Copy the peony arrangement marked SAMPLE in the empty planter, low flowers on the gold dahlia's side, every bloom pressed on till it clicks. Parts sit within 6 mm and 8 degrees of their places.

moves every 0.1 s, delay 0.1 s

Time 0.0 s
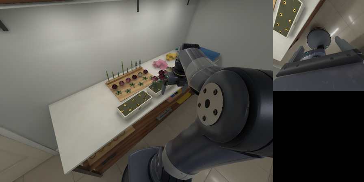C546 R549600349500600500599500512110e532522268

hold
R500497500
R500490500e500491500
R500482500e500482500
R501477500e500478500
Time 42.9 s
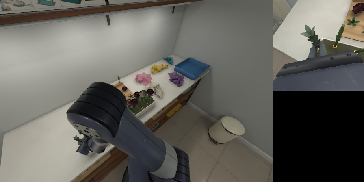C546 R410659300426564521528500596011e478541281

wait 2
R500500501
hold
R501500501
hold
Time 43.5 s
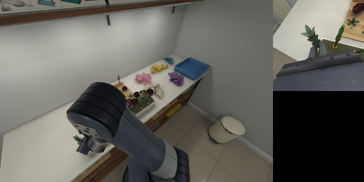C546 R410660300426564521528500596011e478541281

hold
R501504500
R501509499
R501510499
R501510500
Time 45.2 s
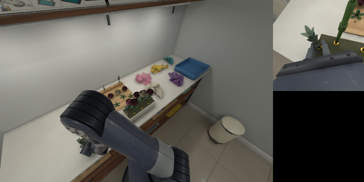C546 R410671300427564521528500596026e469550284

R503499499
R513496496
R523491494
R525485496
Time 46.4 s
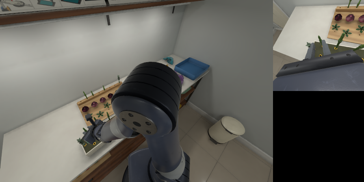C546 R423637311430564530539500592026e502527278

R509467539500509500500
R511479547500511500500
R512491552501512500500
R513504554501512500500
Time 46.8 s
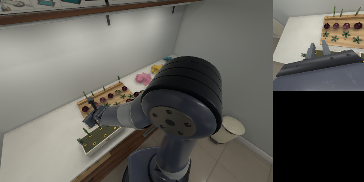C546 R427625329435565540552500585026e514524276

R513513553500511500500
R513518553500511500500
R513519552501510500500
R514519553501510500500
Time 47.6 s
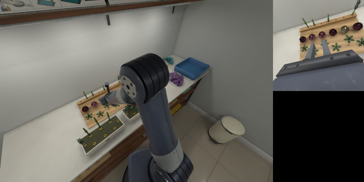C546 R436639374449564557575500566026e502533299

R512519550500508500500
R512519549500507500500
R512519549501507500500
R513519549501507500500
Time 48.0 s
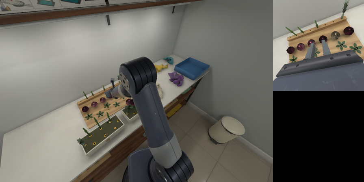C546 R441647396456565563582500557026e498543313

R513519550501506501500
R512518549502506501500
R512519549502506501500
R512519549500505500500
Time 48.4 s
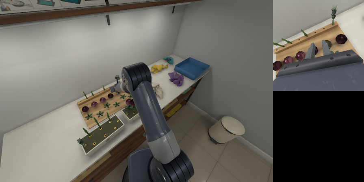C546 R446656418462563568587500549026e497555326

R512519549499505499500
R512518547499505500500
R512518544500505500500
R509514537
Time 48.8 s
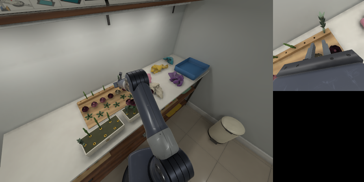C546 R450664439468565569591500542026e498570338

R506510526501502500500
R504504513
R502501503
hold
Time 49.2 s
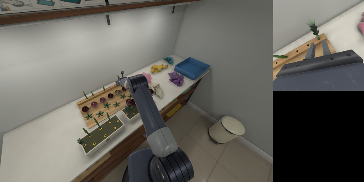C546 R453668449470564570592500540026e499581343

hold
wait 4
R501498498
hold
hold
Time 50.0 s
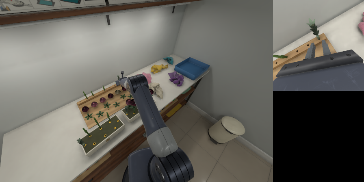C546 R453668448470564570592500540026e498581343

hold
R496505510
R492511519
R493513519
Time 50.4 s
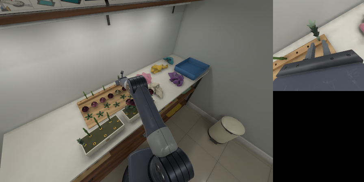C546 R451670451470564570592500540026e498584344

R494509516
R495507514
R495506512
R498503507
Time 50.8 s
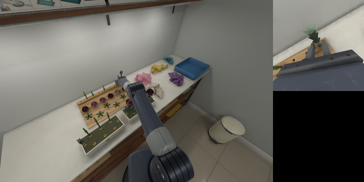C546 R448675459470564570592500540026e497597347

R500500502
hold
hold
R501499499500500500474
hold
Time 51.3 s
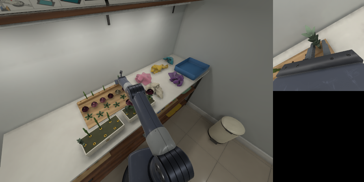C546 R448675460469564570592500540026e497601348

hold
hold
hold
hold
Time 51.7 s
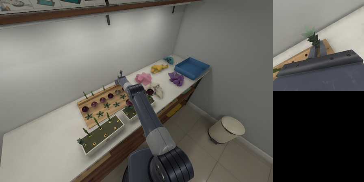C546 R448675460470564570592500540011e497601348

R501493499
R501483499
R501475499
R501474499
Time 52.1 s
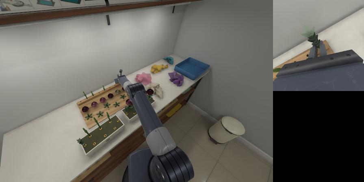C546 R448672460470564570592500540011e497599348

R501476493
R503479482
R504480469500499500500
R505482457499498500500
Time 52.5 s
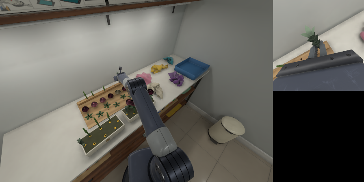C546 R448661455469564570592500540011e497587345

R506482451499498500500
R506482449500497500500
R506482448499497500500
R506483448499497499500
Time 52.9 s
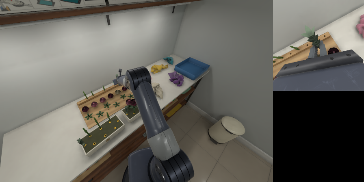C546 R450654434467564569590500543011e499565335

R505483447499497500500
R505483448500497500500
R505484448501497500500
R505485447500496500500
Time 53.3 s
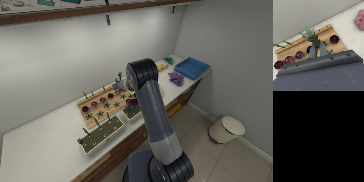C546 R453646412464564567588500547011e502549322

R505486446500496500500
R505487447499496500500
R505488447499495500500
R505488448500495500500
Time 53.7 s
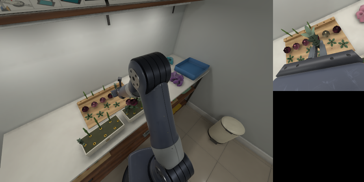C546 R455640389460564565585500553011e506537308

R504492447500495500500
R504498446500494500500
R505508448500493500500
R504520452499493500500
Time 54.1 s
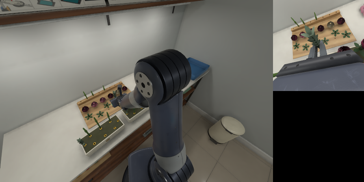C546 R457638366455564562580499559011e511529295

R503531458499494500500
R503538467500495501500
R502537475500496501500
R502529481500497500500
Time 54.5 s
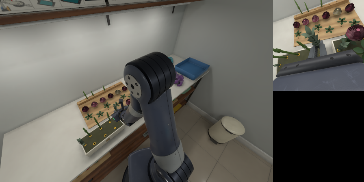C546 R459653349450564558575500566010e505532297

R502518487500498500500
R502507495
R501501499
hold
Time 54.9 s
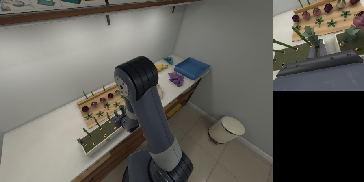C546 R459659344448564557574500568010e497538304

hold
R501505500
R501510501
R500511501
R500510500
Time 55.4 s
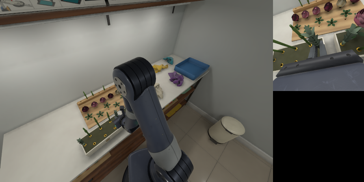C546 R459662345448564557574500568010e495540306

R501511499
R501513499
R501515500
R501514500
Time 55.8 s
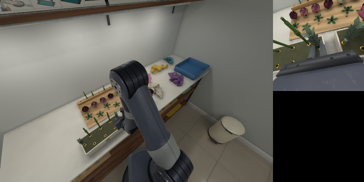C546 R459667345448564557574500568010e491545310

R501508500
hold
hold
R501499499500500500515
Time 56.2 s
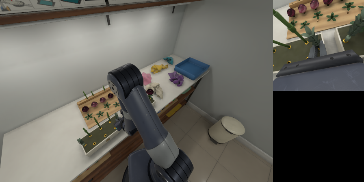C546 R459671345448564557574500568010e488549313

hold
hold
hold
R502499498
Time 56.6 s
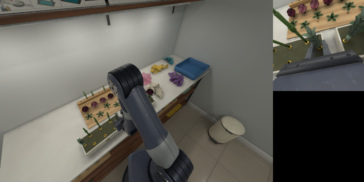C546 R459671345448564557574500568026e488549313

R509496491
R516491483
R518484481
R514477485
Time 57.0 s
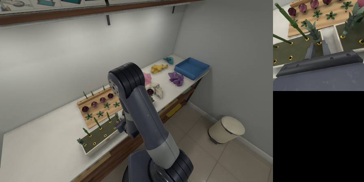C546 R463669340448564556574500568025e489547312

R507465493
R500454500
R495449505
R491451510
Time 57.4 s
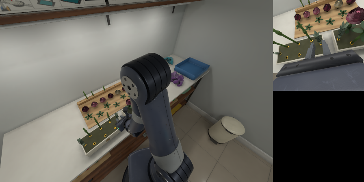C546 R465652338448564557574500568025e502533298

R482458519
R473469528
R465483535500499500500
R463494537
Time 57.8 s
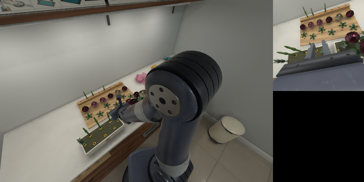C546 R457636346448564556574500568025e516525282

R463502538
R462505538
R463507537500499500500
R463508537
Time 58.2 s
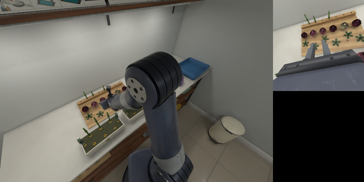C546 R438636364448565556573500568025e506530293

R463510537501500501500
R464513536
R465517535502499501500
R466520534502499501500
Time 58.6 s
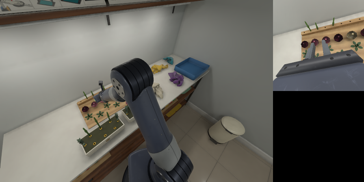C546 R422642380447564556572500569025e494540305

R466525533500500501500
R469528531498500499500
R470530530
R472529528
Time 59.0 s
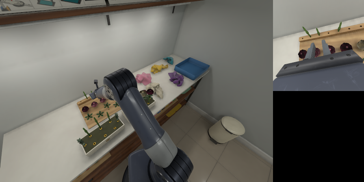C546 R407653394447565554572500570025e483555316

R477525522
R484518516
R492508508
hold
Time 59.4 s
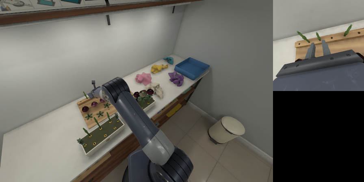C546 R397663403447565555572500569025e476571323

R501499499
hold
R500500501
R494505508
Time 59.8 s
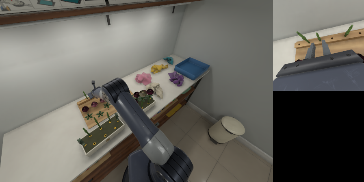C546 R397663403447565555572500570025e475572324

R488510514
R487512515
R489509512
R490507510
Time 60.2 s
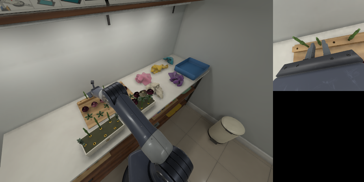C546 R393667408447565555572500570025e473580326

R491506509
R495504506
hold
hold
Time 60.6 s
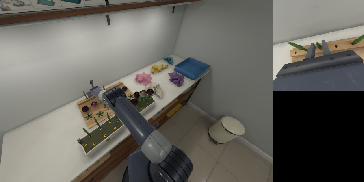C546 R389670412447565555572500570025e471588328

R501498499501500500475
hold
hold
hold
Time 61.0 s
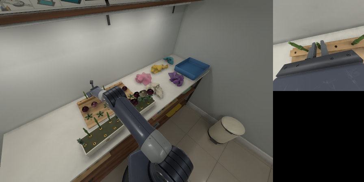C546 R389670412447564555572500570017e471588328

hold
hold
R501497499
R501488499
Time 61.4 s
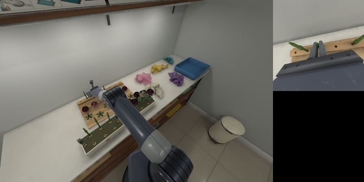C546 R389670412447564555572500570008e471588328

R501478499
R501474499
R502475497
R505477489500499500500
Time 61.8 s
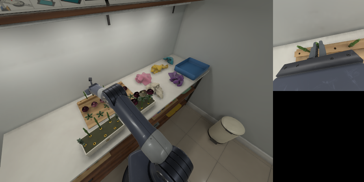C546 R389661412447564555572500570008e472583327

R507476480
R511475468500498500500
R514474459500497500500
R516473455500497500500
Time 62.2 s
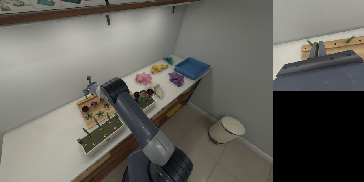C546 R392651402445564554570500571008e475570322

R516473454499496500500
R516474455499496500500
R516475454500496500500
R515476452500496500500
